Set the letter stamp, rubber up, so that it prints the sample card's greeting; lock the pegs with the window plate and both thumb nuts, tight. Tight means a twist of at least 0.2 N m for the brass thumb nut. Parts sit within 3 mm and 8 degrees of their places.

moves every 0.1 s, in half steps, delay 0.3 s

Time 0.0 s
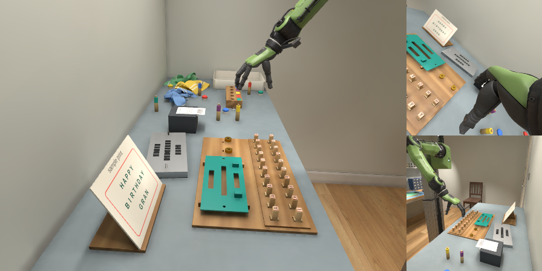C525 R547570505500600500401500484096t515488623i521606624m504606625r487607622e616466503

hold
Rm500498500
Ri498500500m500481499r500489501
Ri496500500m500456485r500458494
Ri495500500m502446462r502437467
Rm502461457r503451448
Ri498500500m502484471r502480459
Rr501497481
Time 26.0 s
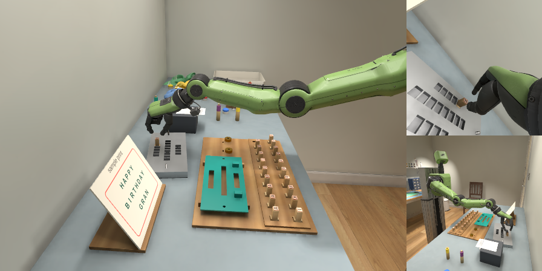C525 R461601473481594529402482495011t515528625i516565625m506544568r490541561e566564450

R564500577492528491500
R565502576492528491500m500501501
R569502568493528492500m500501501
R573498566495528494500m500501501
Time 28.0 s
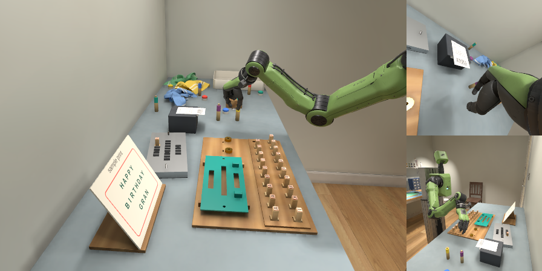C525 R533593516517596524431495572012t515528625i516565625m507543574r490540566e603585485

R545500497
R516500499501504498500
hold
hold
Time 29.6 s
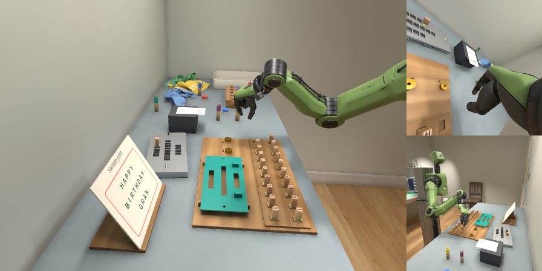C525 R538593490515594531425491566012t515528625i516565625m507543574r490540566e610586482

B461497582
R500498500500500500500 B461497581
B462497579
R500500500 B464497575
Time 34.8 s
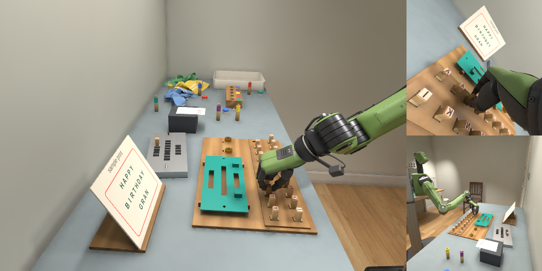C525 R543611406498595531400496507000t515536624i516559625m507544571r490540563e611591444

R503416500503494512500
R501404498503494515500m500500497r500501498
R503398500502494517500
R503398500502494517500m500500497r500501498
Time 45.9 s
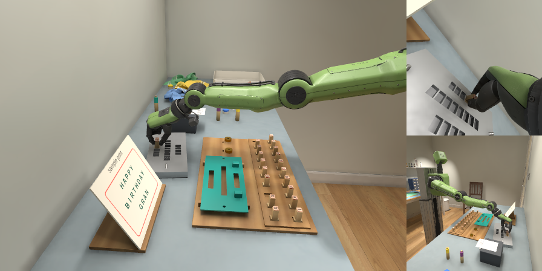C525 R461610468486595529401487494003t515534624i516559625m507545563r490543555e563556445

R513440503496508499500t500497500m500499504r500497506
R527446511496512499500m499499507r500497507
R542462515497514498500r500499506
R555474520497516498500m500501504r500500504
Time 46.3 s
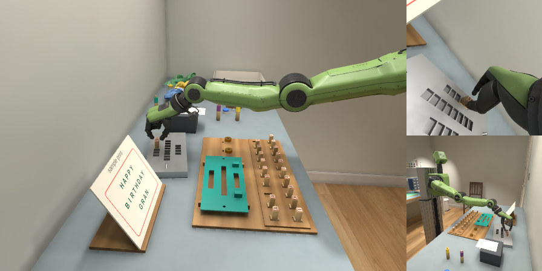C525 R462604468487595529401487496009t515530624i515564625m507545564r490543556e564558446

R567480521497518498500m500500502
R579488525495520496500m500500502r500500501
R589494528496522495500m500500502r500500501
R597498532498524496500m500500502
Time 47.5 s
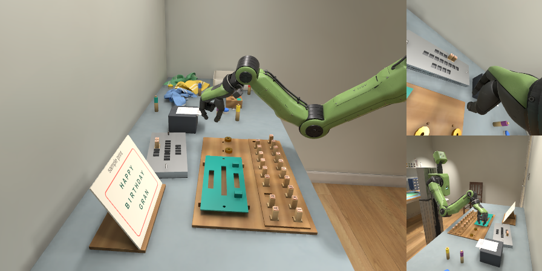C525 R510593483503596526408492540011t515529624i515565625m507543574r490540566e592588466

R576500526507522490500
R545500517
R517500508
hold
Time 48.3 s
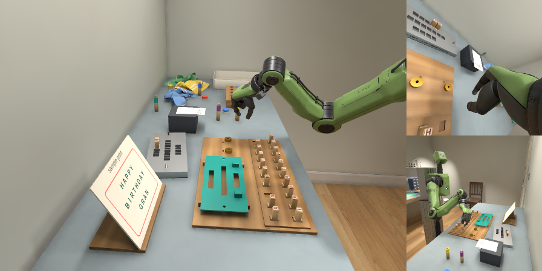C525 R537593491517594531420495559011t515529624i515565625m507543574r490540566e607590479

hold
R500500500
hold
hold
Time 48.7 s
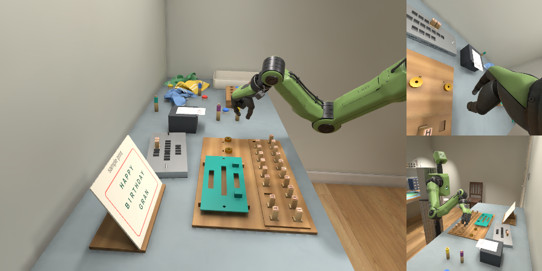C525 R537593492517594530420495560011t515529624i515565625m507543574r490540566e607589479

R500500500 B497500503
B490500513
B479499527
B468499543
R502496497 B458498555
R502498497500498500500 B451497564
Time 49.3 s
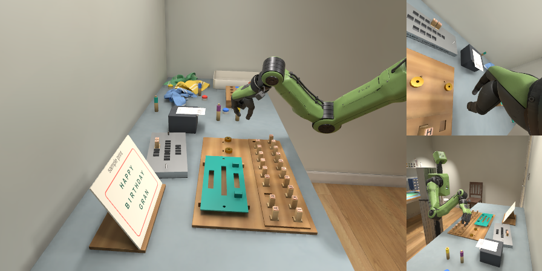C525 R537593491517594530420495559011t515529624i515565625m507543574r490540566e607589479

B445496571
B441496575
R500498500 B440496576
B441496574
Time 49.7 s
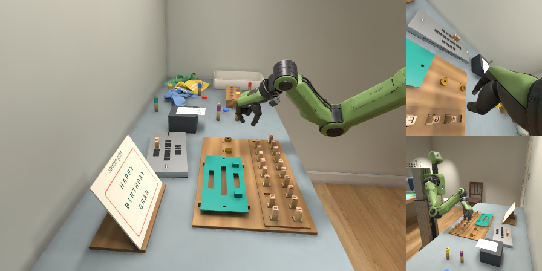C525 R539593472512594533411495546011t515529624i515565625m507543574r490540566e610589471

B445496570
B451497563
B458497553
R500500500 B468498540
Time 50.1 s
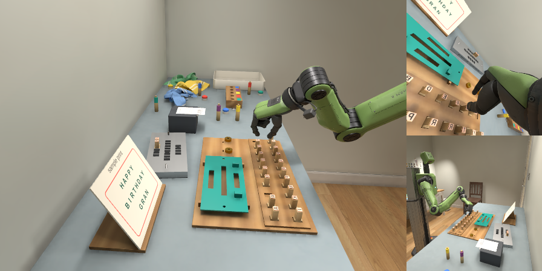C525 R548593447505594535403495525011t515529624i515565625m507543574r490540566e618589461

B479499525
R497502500 B490499510
R496504502500502500500
hold
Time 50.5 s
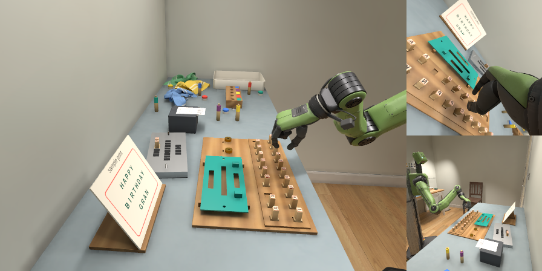C525 R558593430499594535401495509011t515529624i515565625m507543574r490540566e624589455

hold
hold
hold
hold
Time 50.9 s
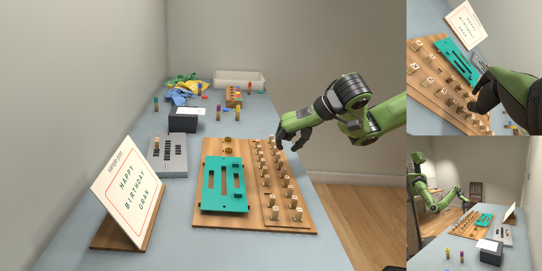C525 R559593429498594535400495508011t515529624i515565625m507543574r490540566e626589455

hold
hold
hold
hold
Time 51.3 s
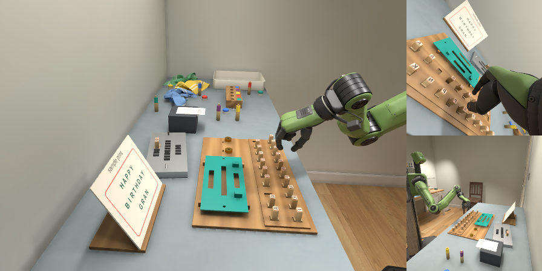C525 R559593429498594535400495508011t515529624i515565625m507543574r490540566e625589455

hold
R500524497498500499500t500498500i500501500
R498548493497498500500
R499558494496498499500
R498554499
R498546499497500500500
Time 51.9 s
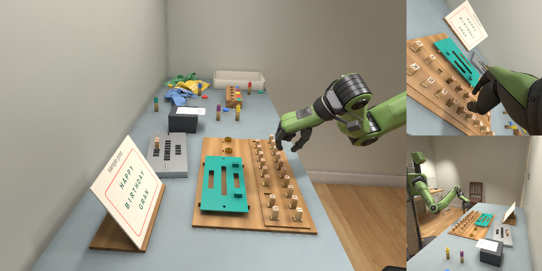C525 R559595428499594534400495508011t515528624i515566625m507543574r490540566e626590455

R498536499496500502500
R500528500
R500522500
R501514498
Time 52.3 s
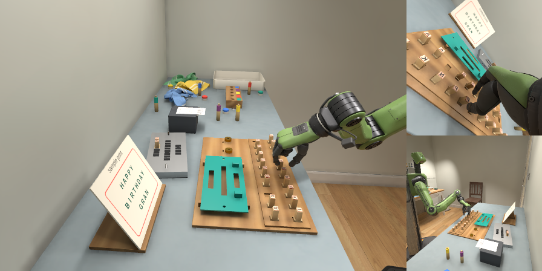C525 R559606428499595532400496507013t515527624i515566625m507543574r490540566e631594457

R501504498500500500500
hold
hold
hold
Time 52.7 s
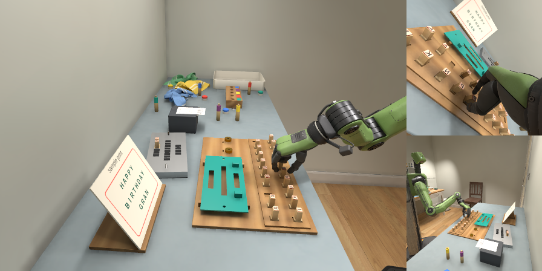C525 R559611428498595531400496507013t515527624i515566625m507543574r490540566e633595458

R500500497
hold
R500500500500500500500
R500500500
hold
Rt500505500i500496500
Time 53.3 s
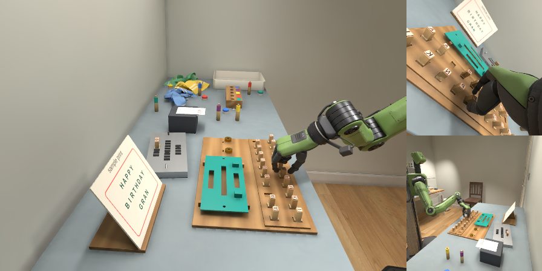C525 R559611428498595531400496507013t515527624i515566625m507543574r490540566e633595458

Rt500506500
Ri500495500
Rt500505500i501495500
Rt500505500i501495500
Rt500505500i501495500
Rt500503499i500497499
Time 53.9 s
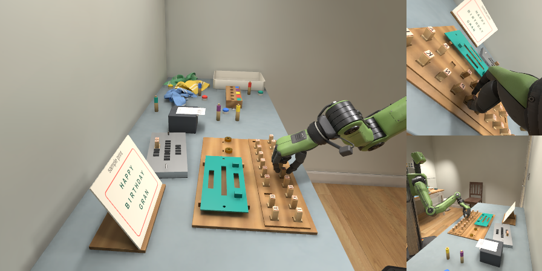C525 R559611427498595531400496507005t515532624i515562625m507543574r490540566e633595458

Rt501508497i501492497m500500498r500500498
Rt501513495i502487495m500500497r500500497
R502500501t501514495i502487495m500500497r500500497
R502496501t501514495i502486495m500500497r500500497
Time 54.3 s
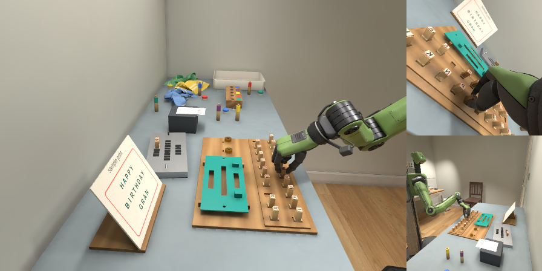C525 R559611427498595531400496507002t515534625i516559626m507543574r490540566e633595458

R500480500502500501500m500500497r500500497
R497458498503498500500m500500497r500500497
R495438491506494499500m500500497r500500497
R488426483507488500500
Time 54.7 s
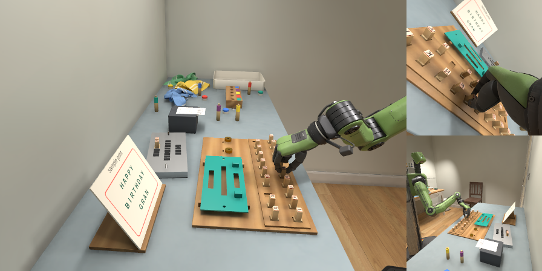C525 R559610428498595531400496507000t515535624i516558625m507544570r490540562e633595458

R471430462503480502500m500500497r500501498
R452442441498476503500
R439458425493474502500m500500497r500501498
R435472420493474502500
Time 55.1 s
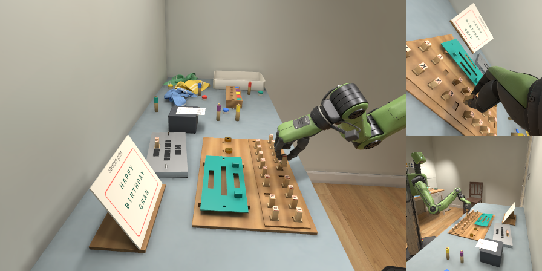C525 R557597425496594534400495501000t515536624i516558625m507544567r490540558e628592454

R434484419493472502500
R432490417495474504500m500501499r500502499
R432496417495474504500
R432500415496474505500
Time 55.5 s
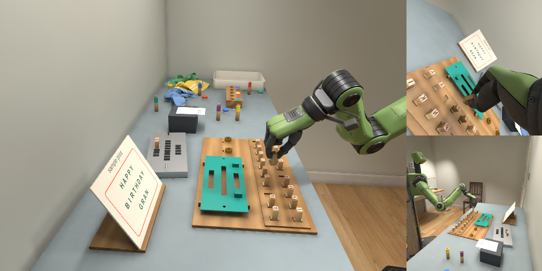C525 R544589409489595528402494482001t515536624i516558625m507544564r490541556e620588439

R432502415499474504500
R432500415499474504500
R437500418501476506500
R442502425501478506500
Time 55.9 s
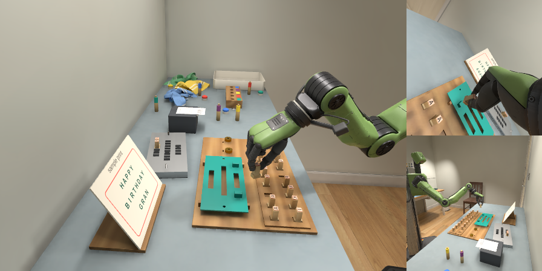C525 R529588392482596523407492464001t515536624i516558625m507545563r490543555e615582424

R449502435501480506500
R457502444501484506500
R473502466501490506500
R490502487500496503500
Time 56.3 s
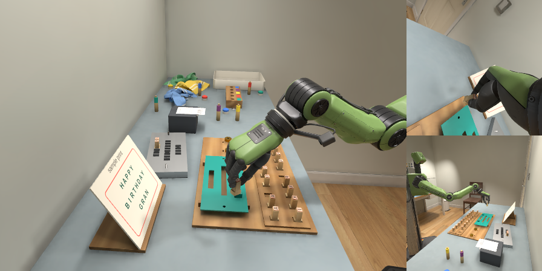C525 R516588376477595520415490448001t515536624i516558625m507545563r490543555e610569411

hold
hold
hold
R501500498
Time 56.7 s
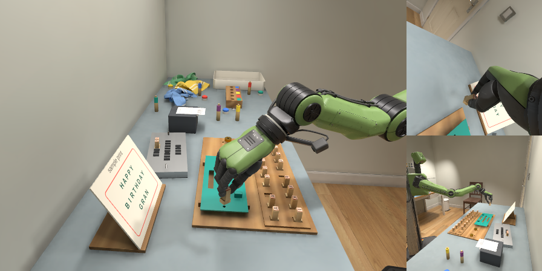C525 R511588370473594519419488443001t515536624i516558625m507545563r490543555e607560406

B503500496
R501500498 B511500486
B524499473
R494504501 B537499463
B548499457
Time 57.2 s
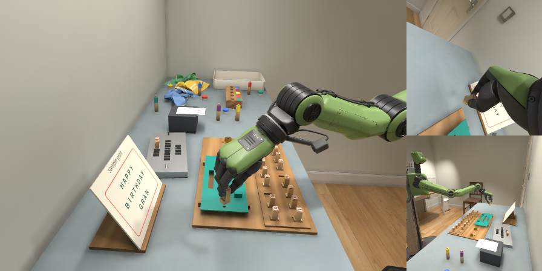C525 R511588371473594519418488444001t515536624i516558625m507545563r490543555e607561406

R497504498 B556499447
R499502502 B561498437
B563498432
B562498432
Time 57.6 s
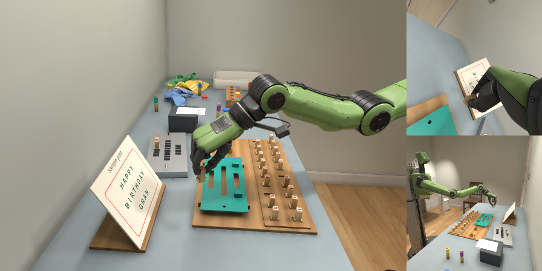C525 R496588392476594522412488455001t515536624i516558625m507545563r490543555e596561414

R500498500 B558498435
B551499441
B542500452
Rt502514496 B531500464
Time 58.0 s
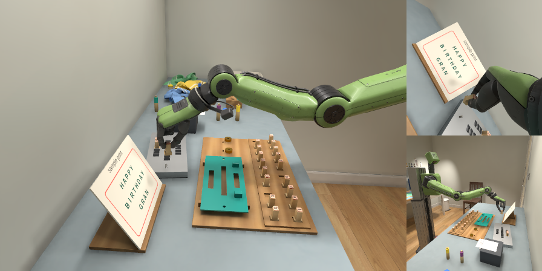C525 R474588425481594527404488473001t515536624i516558625m507545563r490543555e576561427

R504498498 B518501476
R504496498
R504496495
hold
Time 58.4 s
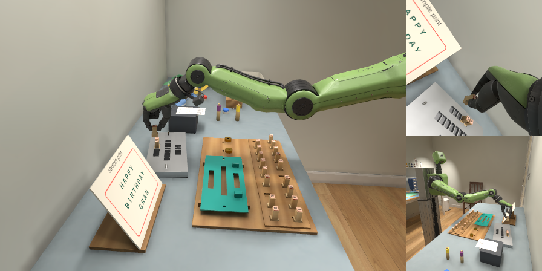C525 R462589452485594529401489488001t515536624i516558625m507545563r490543555e565560438

hold
hold
hold
hold
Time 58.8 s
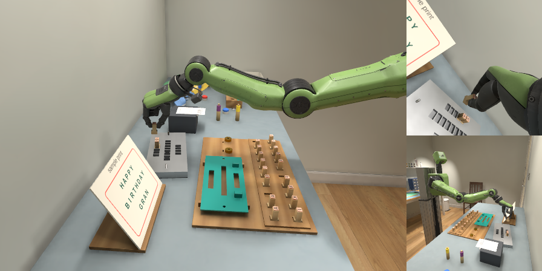C525 R462588454485594529401488489001t515536624i516558625m507545563r490543555e564560439

hold
hold
B500500500
hold
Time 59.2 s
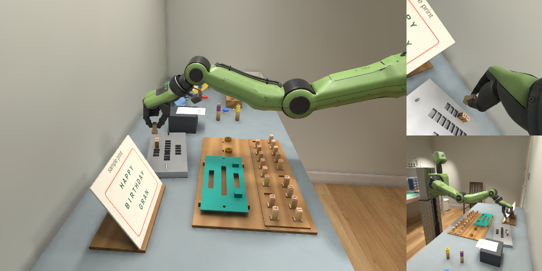C525 R462588455485594529401488489001t515536624i516558625m507545563r490543555e564560440

hold
R500520523502504501500
R499540544500508503500
R499554544499508502500
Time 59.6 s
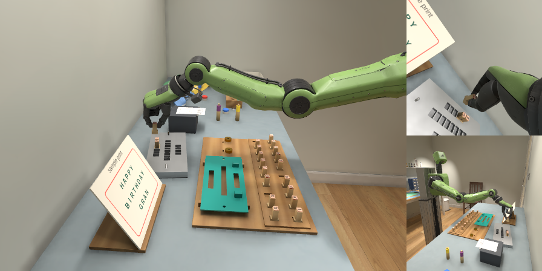C525 R462588455485594530401488489001t515536624i516558625m507545563r490543555e564560440

R499556527498506503500
R500552513
R501544506499502502500
R500534503
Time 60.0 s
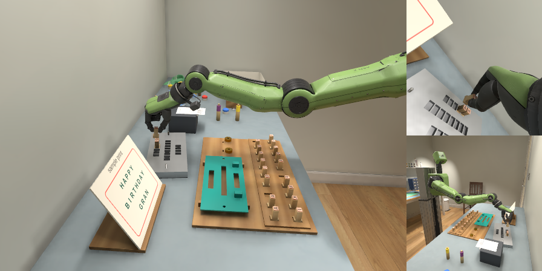C525 R462597462486594530401487494001t515536624i516558625m507545563r490543555e565561442

R502528501
R501514498
hold
hold
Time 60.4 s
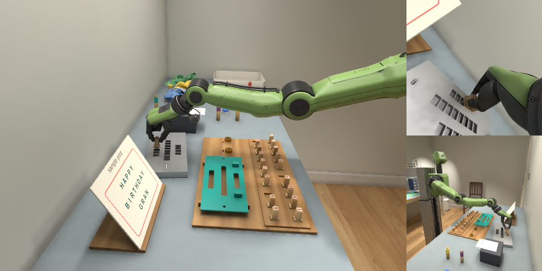C525 R462606463485594529401486495001t515536624i516558625m507545563r490543555e566563443

R500500500
hold
hold
hold
R499502502
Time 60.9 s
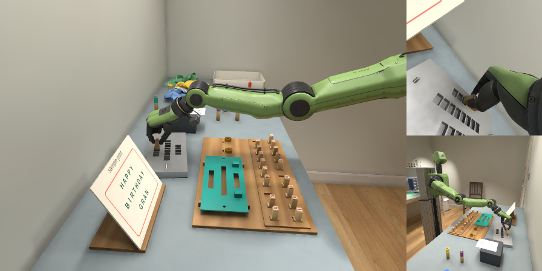C525 R462607463485594529401486495001t515536624i516558625m507545563r490543555e566563443

R497504500
R497506500
R500504500
R503504500
hold
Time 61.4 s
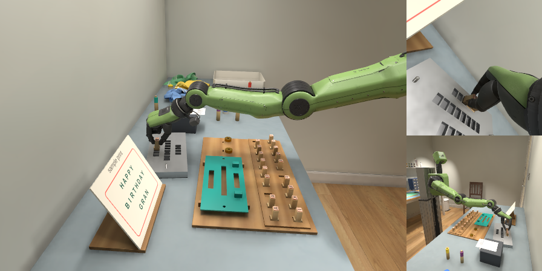C525 R462608463485594529401486495001t515536624i516558625m507545563r490543555e565562443

R500504500
R500506500
R498508499
R497510500498500499500
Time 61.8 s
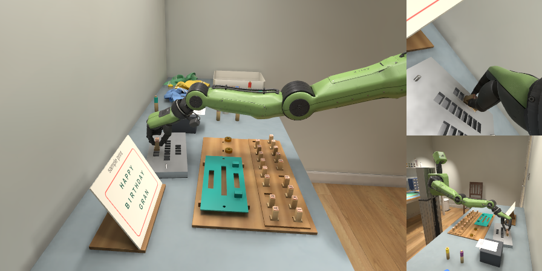C525 R462609463485594529401486495001t515536624i516558625m507545563r490543555e566563443

hold
hold
hold
hold
